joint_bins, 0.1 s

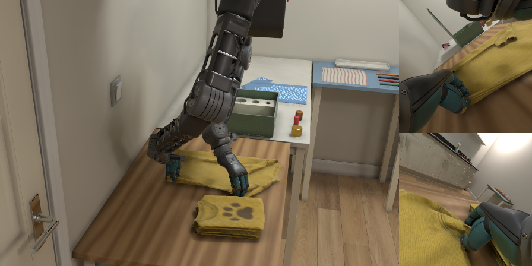R joints 5 -5 -84 56 58 -44 -87, 18 189 15, -8 11 -99, -69 71 14, 13, tips 16 38 122, 21 65 125, 4 66 125, -12 66 122. L joints 9 40 -65 79 92 -35 -93, 256 144 15, -1 -8 -100, 8 99 -8, 0, tips 14 -46 122, 23 -55 125, 3 -54 124, -12 -50 122. Torso joints 633. Base. Camera -72 1683 965, 14 -89 -44, -99 -16 2

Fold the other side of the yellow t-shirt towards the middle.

128 128 128 128 128 128 128 81 128 126 128 128 128 128 128 128 128 128 128 128 128 128 128 128 128 128 128 0 128 128 128 128 128 128 128 128 128 128 128 128 128 128 128 128
